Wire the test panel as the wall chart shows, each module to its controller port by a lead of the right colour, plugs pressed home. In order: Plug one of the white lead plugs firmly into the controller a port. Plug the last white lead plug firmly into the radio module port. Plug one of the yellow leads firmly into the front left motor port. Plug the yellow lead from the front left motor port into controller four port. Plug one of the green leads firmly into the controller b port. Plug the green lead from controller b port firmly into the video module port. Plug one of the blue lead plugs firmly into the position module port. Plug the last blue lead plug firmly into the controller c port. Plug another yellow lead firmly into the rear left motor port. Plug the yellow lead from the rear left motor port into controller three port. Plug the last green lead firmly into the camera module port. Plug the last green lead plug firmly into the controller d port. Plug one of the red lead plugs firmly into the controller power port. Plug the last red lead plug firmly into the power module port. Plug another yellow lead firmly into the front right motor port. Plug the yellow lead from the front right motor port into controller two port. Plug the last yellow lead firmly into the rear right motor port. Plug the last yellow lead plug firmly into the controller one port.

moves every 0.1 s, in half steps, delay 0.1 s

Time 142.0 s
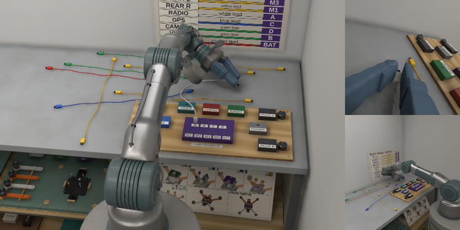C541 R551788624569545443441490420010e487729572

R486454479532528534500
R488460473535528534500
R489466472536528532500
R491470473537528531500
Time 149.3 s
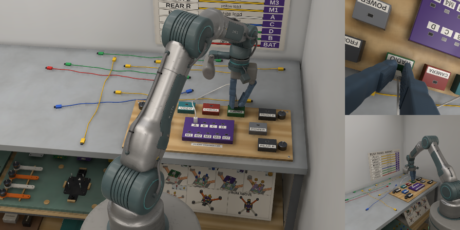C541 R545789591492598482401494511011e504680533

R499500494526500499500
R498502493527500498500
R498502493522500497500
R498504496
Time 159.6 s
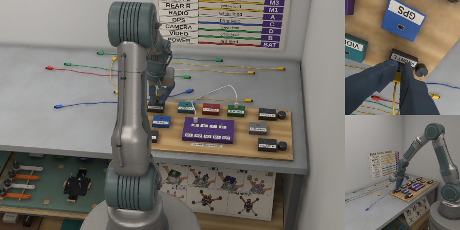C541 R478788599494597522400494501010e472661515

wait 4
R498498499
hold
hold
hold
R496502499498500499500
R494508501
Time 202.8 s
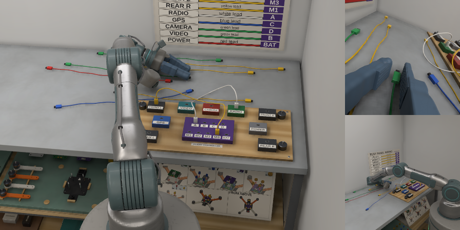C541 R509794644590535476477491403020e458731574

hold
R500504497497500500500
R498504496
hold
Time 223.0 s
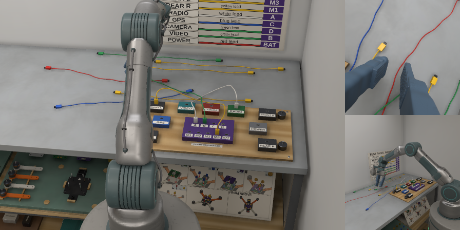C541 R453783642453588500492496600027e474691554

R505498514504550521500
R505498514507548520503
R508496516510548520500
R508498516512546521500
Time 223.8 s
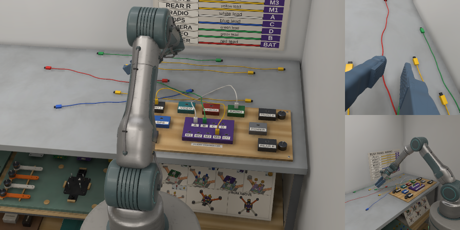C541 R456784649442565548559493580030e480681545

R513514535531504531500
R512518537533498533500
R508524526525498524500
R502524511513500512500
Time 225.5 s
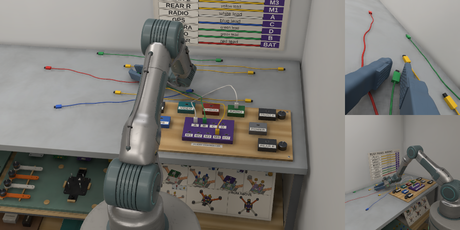C541 R458794657431535563564490576020e488698558

hold
R500504497501502498480
hold
hold
hold
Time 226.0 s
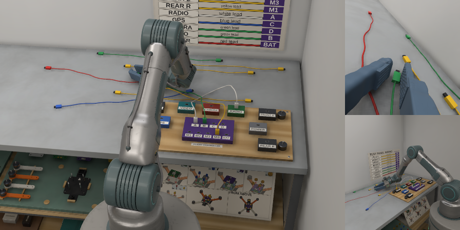C541 R458795657431535563564490576014e488698558

R500502500
hold
R500502500498500499500
hold
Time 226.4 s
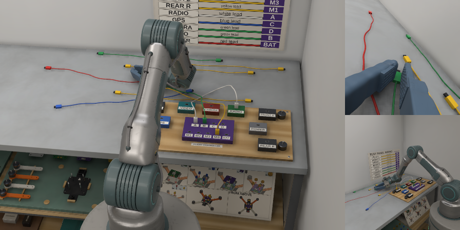C541 R458795657431535563564489576010e488698558

hold
hold
R503482492498496496500
R506462485495490494500
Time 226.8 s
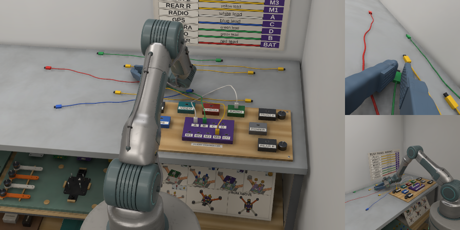C541 R458795657431536563564490576010e488699558

R514446468490480487500
R523448457484470478500
R529454452483464472500
R531462449484462468500
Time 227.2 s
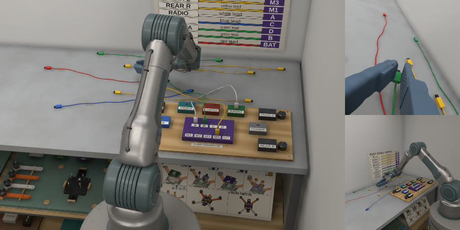C541 R462785650426549547549490587010e489691552

R534466448485462466500
R535468447487462465500
R535472447491462463500
R535474447493460462500
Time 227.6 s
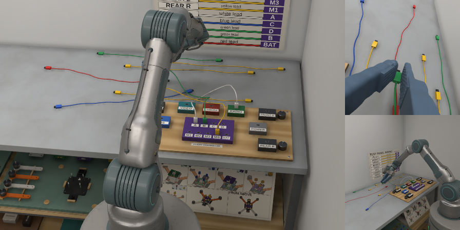C541 R469778639432570521521490597010e489686547

R536476449496460462500
R537478451498460463500
R537478451501458463500
R537480451503458462500
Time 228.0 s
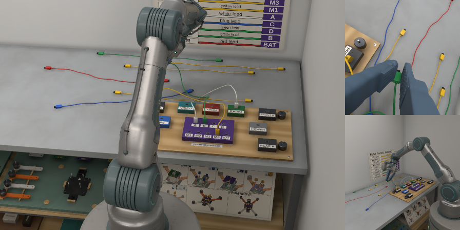C541 R478774629449586503489491599010e487682543

R536482452508458463500
R537486455511458466500
R538488456513458467500
R537488458514458468500
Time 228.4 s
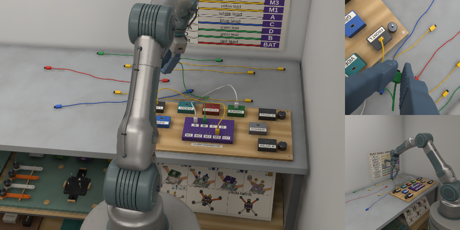C541 R486771619473596497457491590010e482675537

R534488458517458470500
R534490458518456473500
R536494459519456474500
R533496463521456478500
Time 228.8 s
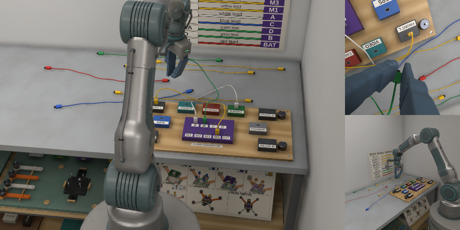C541 R494770611494600505429492570010e478667525

R531500463522456481500
R529504465522456484500
R527510465517456490500
R525514467512454494500
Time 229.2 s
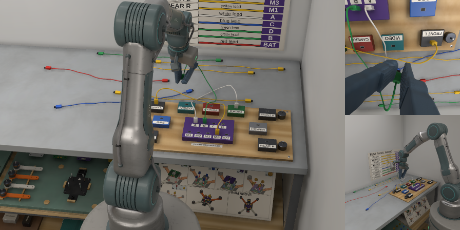C541 R501771603502598520409493541010e477660512

R520524470505454496500
R515536474501454498500
R509550482500464500500
R500556490500476500500
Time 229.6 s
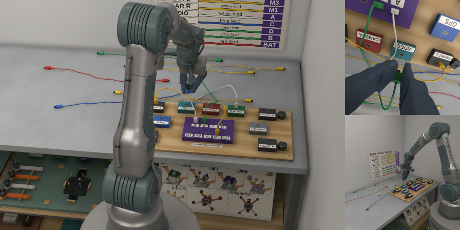C541 R505777598496597524401493509010e479659509

R494550495500486500500
R491538496
R492518497
R497504498
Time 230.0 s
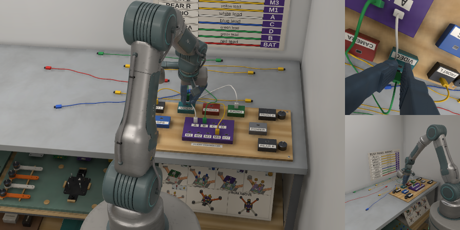C541 R504788597493597523400493500010e482662515

hold
hold
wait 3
R497498500
hold
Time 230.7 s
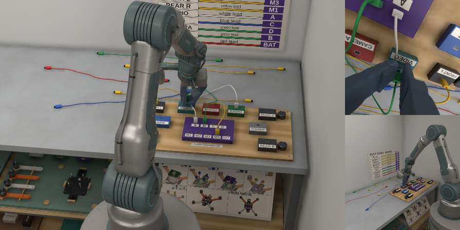C541 R504788597493597523400493500010e482662515

hold
hold
R498502496500502497500
R496506495
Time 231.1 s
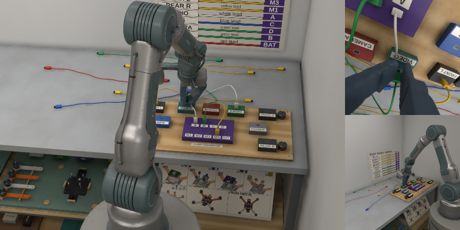C541 R504788597494597523400493500010e482662515

R496508495
R498506496
R498506499
R498506499
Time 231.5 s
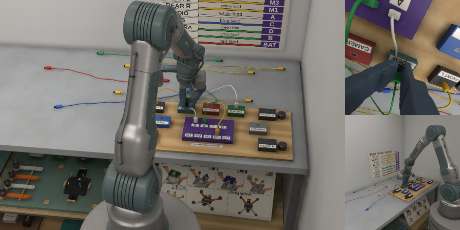C541 R503790597495597523400494501010e482663516

R497504498
hold
R498502499
hold
R498502499494500501500
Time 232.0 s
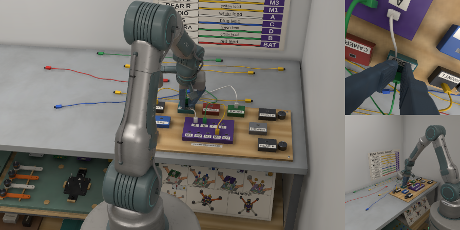C541 R503791597495597523400495501010e482663517

R500502497492500501500
hold
hold
R500504497500494500500
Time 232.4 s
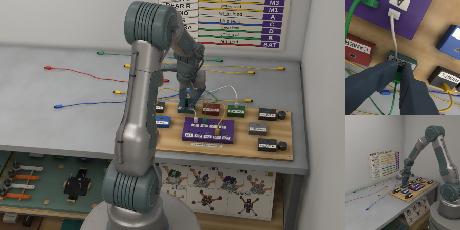C541 R503791597494598520400494501010e483664518

R498504496498492499500
R497506498497504500500
R497506498497516500500
R497506498500508500500
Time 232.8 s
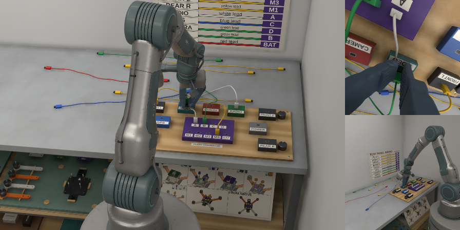C541 R503791597495598520400494500010e483664518

R498504496500496500500
R500500497
R500496497500498500511
hold
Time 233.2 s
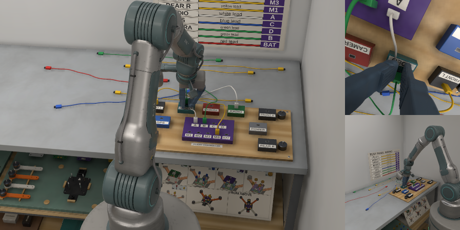C541 R503791597495598520400494502010e482664518

hold
hold
hold
R497496498
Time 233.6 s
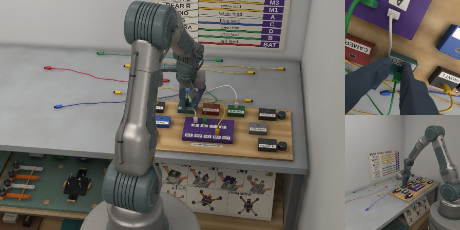C541 R503791597495598520400495502021e482663518

R494496498497500500500
R494494498487502500500
R496494499477506500500
R499494502472508501500
